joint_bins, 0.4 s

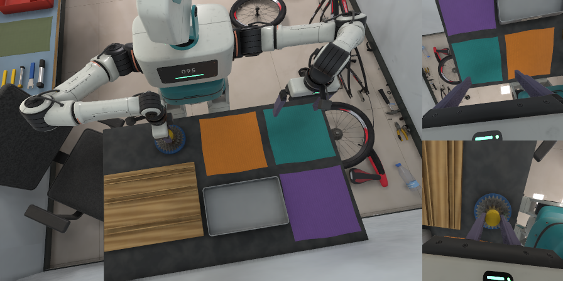R joints 114 39 -96 133 -70 84 1, 291 -123 65, 0 0 -100, -100 0 0, 41. L joints 139 69 -102 112 -60 115 -133, 329 339 218, 0 0 -100, 0 -100 0, 128. Torso joints 300. Base. Camera 635 23 939, -32 2 -95, 15 99 -3

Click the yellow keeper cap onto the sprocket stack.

128 128 128 128 128 128 128 112 128 128 128 128 128 128 128 255 128 128 128 128
